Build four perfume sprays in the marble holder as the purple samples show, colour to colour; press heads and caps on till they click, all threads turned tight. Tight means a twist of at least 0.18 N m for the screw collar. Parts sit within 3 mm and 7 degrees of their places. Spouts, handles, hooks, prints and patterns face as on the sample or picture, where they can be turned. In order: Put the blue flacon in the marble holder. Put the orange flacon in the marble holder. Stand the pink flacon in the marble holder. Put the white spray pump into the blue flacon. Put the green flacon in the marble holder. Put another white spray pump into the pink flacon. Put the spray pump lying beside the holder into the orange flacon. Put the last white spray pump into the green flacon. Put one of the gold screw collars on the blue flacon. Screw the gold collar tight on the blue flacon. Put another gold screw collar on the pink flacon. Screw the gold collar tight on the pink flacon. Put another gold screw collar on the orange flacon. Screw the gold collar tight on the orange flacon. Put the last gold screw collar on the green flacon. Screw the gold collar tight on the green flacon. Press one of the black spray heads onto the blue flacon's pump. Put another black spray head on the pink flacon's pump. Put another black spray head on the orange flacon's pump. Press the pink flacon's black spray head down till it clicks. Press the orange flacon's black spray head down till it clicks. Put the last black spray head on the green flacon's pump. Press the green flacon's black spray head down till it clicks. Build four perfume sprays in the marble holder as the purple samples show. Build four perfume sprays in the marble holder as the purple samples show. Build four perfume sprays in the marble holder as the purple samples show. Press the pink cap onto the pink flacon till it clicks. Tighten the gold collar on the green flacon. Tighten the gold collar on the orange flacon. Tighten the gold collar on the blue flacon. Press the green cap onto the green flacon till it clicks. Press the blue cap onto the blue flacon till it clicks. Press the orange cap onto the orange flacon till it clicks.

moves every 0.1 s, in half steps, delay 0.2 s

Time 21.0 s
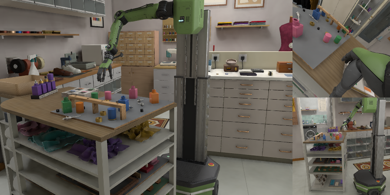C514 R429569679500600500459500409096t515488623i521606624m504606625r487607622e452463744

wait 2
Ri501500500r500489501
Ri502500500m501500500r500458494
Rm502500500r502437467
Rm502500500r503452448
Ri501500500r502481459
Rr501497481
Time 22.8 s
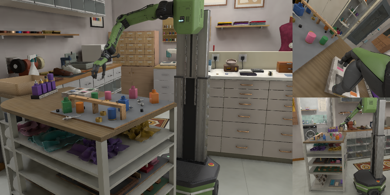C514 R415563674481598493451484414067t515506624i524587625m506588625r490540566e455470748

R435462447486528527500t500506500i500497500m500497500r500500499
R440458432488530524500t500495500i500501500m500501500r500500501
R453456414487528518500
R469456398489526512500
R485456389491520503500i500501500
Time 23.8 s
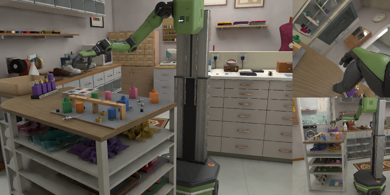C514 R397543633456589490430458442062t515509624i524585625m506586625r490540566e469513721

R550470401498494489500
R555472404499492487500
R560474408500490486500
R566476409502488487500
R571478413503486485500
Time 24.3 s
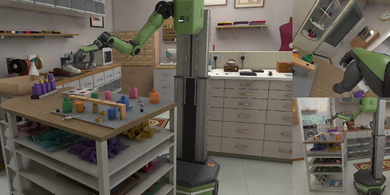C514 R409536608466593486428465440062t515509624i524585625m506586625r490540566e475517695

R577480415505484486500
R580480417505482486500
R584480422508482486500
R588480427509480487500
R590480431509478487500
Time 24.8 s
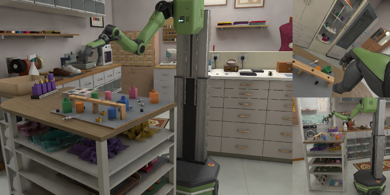C514 R428531586480597486433476429062t515509624i524585625m506586625r490540566e483515674

R592482435511476488500
R596480440511476488500
R594480446511476491500
R585482455510476492500
R574484464509478494500
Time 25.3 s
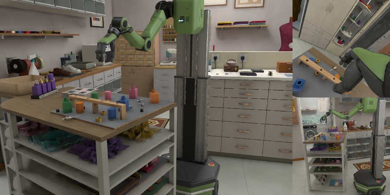C514 R451526570493599493447490416062t515509624i524585625m506586625r490540566e493509657

R564486471509482494500
R552488478506486495500
R540488484505490496500
R526494491504492498500
R513496495
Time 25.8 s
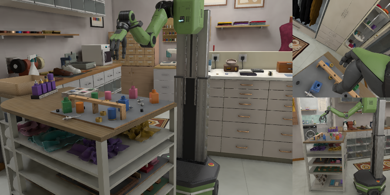C514 R468522562498600500461499408062t515509624i524585625m506586625r490540566e501504647

hold
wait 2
R500504500
R500514500e500516503
R500528500e499530502
R500542500e500544500
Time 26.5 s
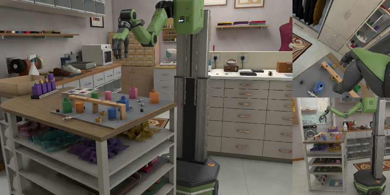C514 R470521561499600501464500407062t515509624i524585625m506586625r490540566e503503646

R500550500e500550503
R500560500e502554504
R500554500e500552503
R500550500e500550503
R500544500e500548500
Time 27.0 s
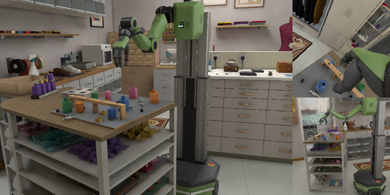C514 R470533562499600501464500407062t515509624i524585625m506586625r490540566e503513646

R500546500e499548502
R500548500e499548502
R500544500e500546500
R500546500e500548500
R500546500e500548500
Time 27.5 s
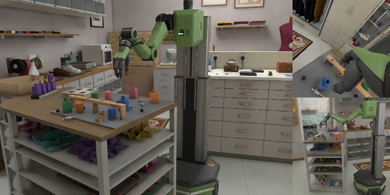C514 R470545562499600501464500407062t515509624i524585625m506586625r490540566e503525646

R500546500e500548500
R500540500e500546500
R500526500e500536497
R500512500
hold
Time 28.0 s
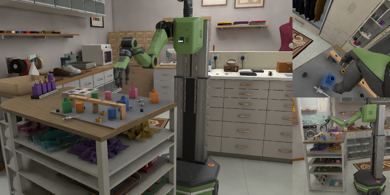C514 R470557562499600501464500407062t515509624i524585625m506586625r490540566e503538646

hold
hold
hold
R498514499
R497528498498502499500
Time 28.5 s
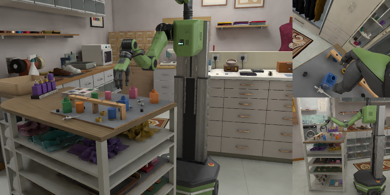C514 R470558562499600501464500407062t515509624i524585625m506586625r490540566e503540646

R496540499
R494544498498502499500
R493546500500502500500
R494546501500502500500
R497544500500502500500
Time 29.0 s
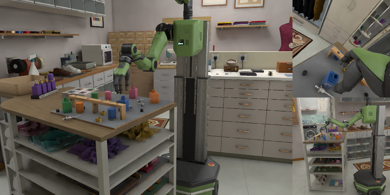C514 R469565561499600500462500407062t515509624i524585625m506586625r490540566e503542647

R500540500498502499500
R503536500
R503530500
R503524500
R501518498
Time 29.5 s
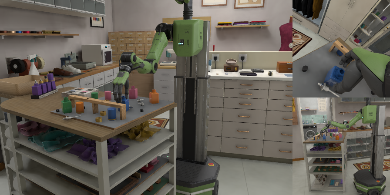C514 R469576561499600500461500408062t515509624i524585625m506586625r490540566e503545650

R501510498
R500504500
hold
hold
Rt500504500i500496500m500496500
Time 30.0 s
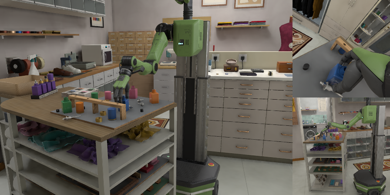C514 R469580561500600500461500408062t515509624i524585625m506586625r490540566e504546650

Rt500512500i500488500m500488500
Rt500512500i500488500m500488500
Rt500511500i500488500m500488500
Rt500497500i500495500m500499500
Rt500503499i500498499m500499499
Rt501513497i499496498m500496498r500500497
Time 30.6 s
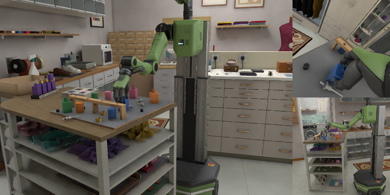C514 R469580561500600500461500408041t515518625i524573626m506574626r490540566e504546650

Rt502521496i499494499m500492498
Rt501520496i499492499m500491498r500500497
Rt501520496i499489498m500489497r500500497
Rr500500497
Rr500500497
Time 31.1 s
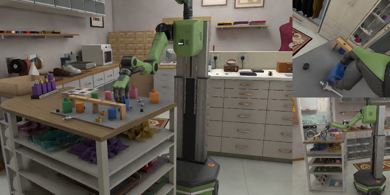C514 R469580561500600500461500408039t515520624i524573626m506574625r490540563e504546650

Rr500501497
R500496500
R500486500r500501498
R501472498
R501456498r500501498
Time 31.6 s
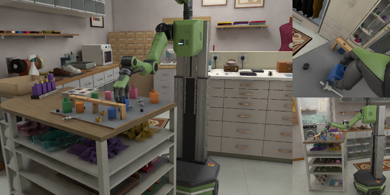C514 R469580561500600500461500408039t515519624i524572625m506574625r490541558e504546650

R502446501
R502444501
R500450500
R500468500
hold
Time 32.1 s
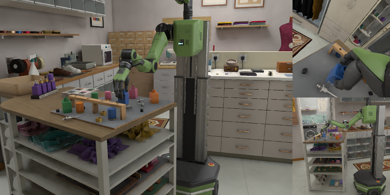C514 R469569561500600500461500408039t515519624i524572625m506574625r490542556e503543649

hold
hold
B500500503
B500500510
B500500516
B500500513
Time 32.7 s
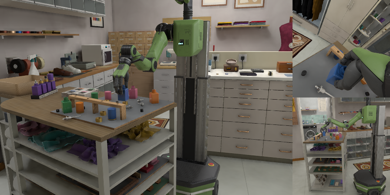C514 R469565561500600500461500408039t515519624i524572625m506574625r490542556e503542648

hold
hold
hold
hold
hold
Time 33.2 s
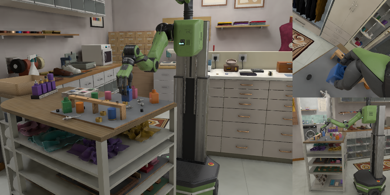C514 R474566558500600500464500407039t515519624i524572625m507574625r490542556e505542645

R487500505500506500500
R466500513501512498500
R444500522501518498500
R429500528501522498500
R417502535503526500500
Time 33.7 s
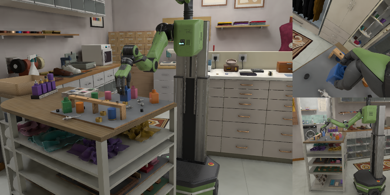C514 R471566559500600500460500408039t515519624i524572625m507574625r490542556e503542646

R411500540503530500500
R407500545501532498500
R410500549501532498500
R410500552501530498500
R412498553501530498500
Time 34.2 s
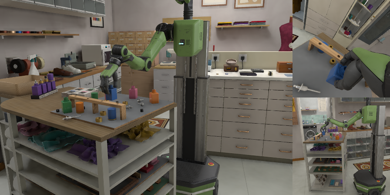C514 R450566568502600501440502420039t515519624i524572625m507574625r490542556e492540650

R414498557501530498500
R417498559501530498500
R418500562500530500500
R420500566500530500500
R423500568502530501500
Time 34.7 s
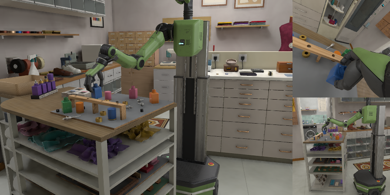C514 R429566581504600502421504439039t515519624i524572625m507574625r490542556e481538657

R425498569503530500500
R428500572500532500500
R428500574500532500500
R432500577502530501500
R433500578502530501500
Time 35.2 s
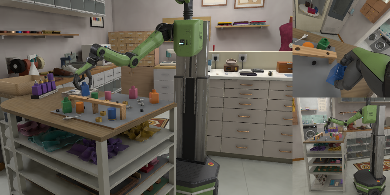C514 R409566598504600502407505463039t515519624i524572625m507574625r490542556e472535665

R439500580502530501500
R440500582502530501500
R443500585500530503500
R445500586500532503500
R449502587500532503500
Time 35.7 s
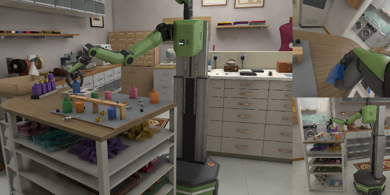C514 R392567617504600501401504489039t515519624i524572625m507574625r490542556e464532673

R451500588502530504500
R457504587503530502500
R462504583502528501500
R467506575500526503500
R471508565502522504500
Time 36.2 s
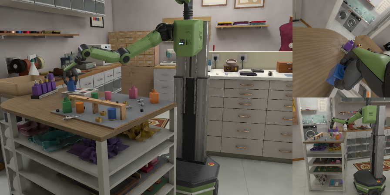C514 R379567639502600501401502516039t515519624i524572625m507574625r490542556e458529683

R478510556500518503500
R484510547500516503500
R487508540502512501500
R491504530502510501500
R496502517
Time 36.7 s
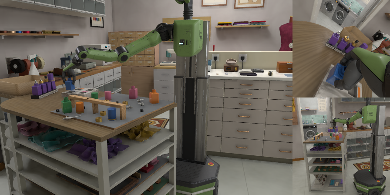C514 R372570655501600502406500535039t515519624i524572625m507574625r490542556e455528689

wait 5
R501498498
hold
hold
R501500498
R502504497
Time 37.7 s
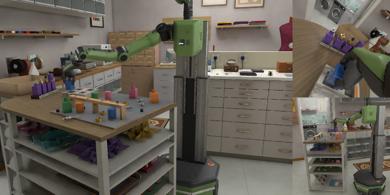C514 R370571659500600502408499539039t515519624i524572625m507574625r490542556e455527691

R503508495499500502500
R503510495
R503510495
R502510497
R501510498
R498510499500500500500
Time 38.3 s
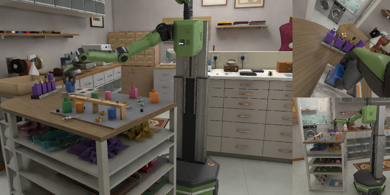C514 R371573658499600502408499539039t515519624i524572625m507574625r490542556e455529691

R500510500
R501508498500500500500
R501508498
R500508500
R500510500500500500500
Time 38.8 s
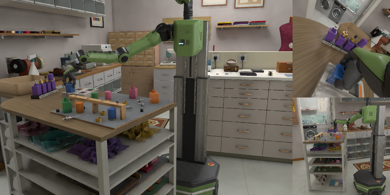C514 R371576658500600501408499539039t515519624i524572625m507574625r490542556e456529690

R500510500
R500510500
R500508500
R500510500499500502500
R500510500
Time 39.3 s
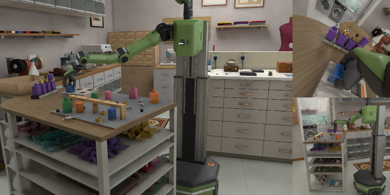C514 R371579658500600501408500538039t515519624i524572625m507574625r490542556e456530690

R502508501
hold
hold
R500500500
hold
hold
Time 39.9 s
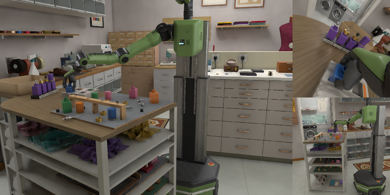C514 R371580658499600500408499538039t515519624i524572625m507573625r490542556e456530690

hold
R500500500
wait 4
Rt501510499i500495499m499495499
Rt500501500i500499500m500499500
Rt500499500i500502500m500501500
Rt500498500i500503500m500503500
Rt500497500i500504500m500504500
Rt500494500i500507500m500507500r500499502
Rt500495500i500506500m500505500r500499505
Rt500497500r500499505
Rm500501500r500499506
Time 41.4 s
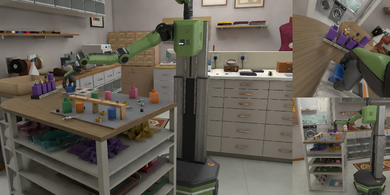C514 R371580658499600500408499538050t515514624i524578625m506579625r490542557e456530690

Rr500499505
hold
Rr500500502
hold
hold
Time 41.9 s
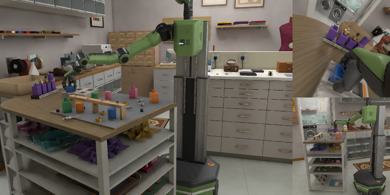C514 R371580658499600500408499538056t515511624i524582625m506582625r490540565e456530690

R501480496t500497500i500504500m500504500
R504458488501498498500
R512438469502490497500
R524434448502482497500
R534452426502472497500
R541474414502464497500
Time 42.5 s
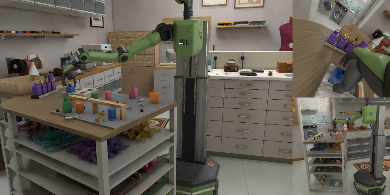C514 R372571654500600501406500534062t515508624i524585625m506586625r490540566e456528689

R545492407503460495500
R547496408504460498500
R550496408504460498500
R554498409504460498500
R556498410504460498500
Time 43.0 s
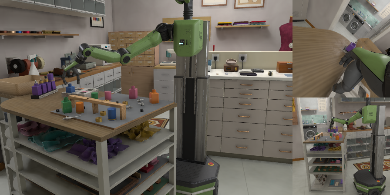C514 R383566633502600505400502503063t515508624i524585625m506586625r490540566e459530681

R559498412503460500500
R563496413503460500500
R567498415503460500500
R568498416503460502500
R571498420503460502500
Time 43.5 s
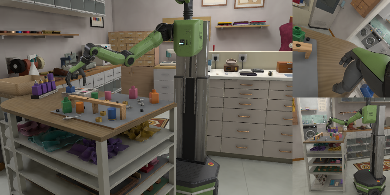C514 R398565611501600509405504468063t515508624i524585625m506586625r490540566e466533671

R574498422503460502500
R575498423503462502500
R578498427503462502500
R581496430502460504500
R584498432502460504500
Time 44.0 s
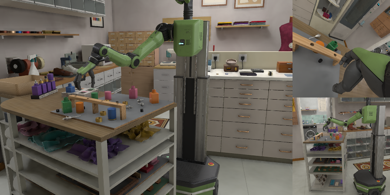C514 R416565591495599511422503437063t515508624i524585625m506586625r490540566e475536662

R585500435502460504500
R585498437501460506500
R587498441501460506500
R589500445503462507500
R590498448503462507500
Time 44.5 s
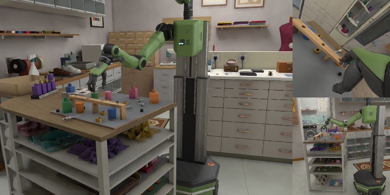C514 R437564575487599510449502414063t515508624i524585625m506586625r490540566e485538654

R593498450503460507500
R594498453500462507500
R587500459500464507500
R578498465500468507500
R568498472501472506500
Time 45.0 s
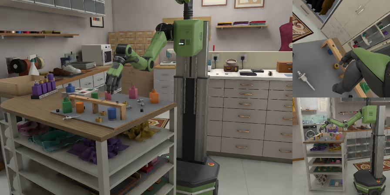C514 R459564562478597505480501402063t515508624i524585625m506586625r490540566e497540647

R556498478499478504500
R534500487499486502500
hold
R503500500500500500500
hold
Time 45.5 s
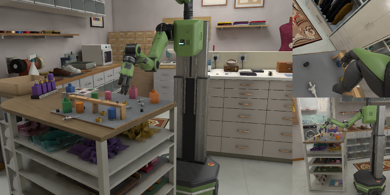C514 R472564557473596500500500400063t515508624i524585625m506586625r490540566e506541644

hold
B500500506
R500500500 B500500516
B500500529
R502500497 B500500540
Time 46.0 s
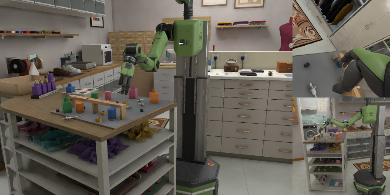C514 R474564556473596500500500400063t515508624i524585625m506586625r490540566e506541644

B500500550
B500500560
R503500500 B500500568
R503500500500498500500 B500500574
B500500579
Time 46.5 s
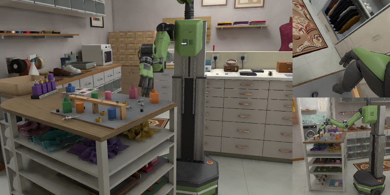C514 R501564541474596496517500401063t515508624i524585625m506586625r490540566e517541635

B500500582
R500500500500500500500 B500500584
B500500584
B500500582
B500500578
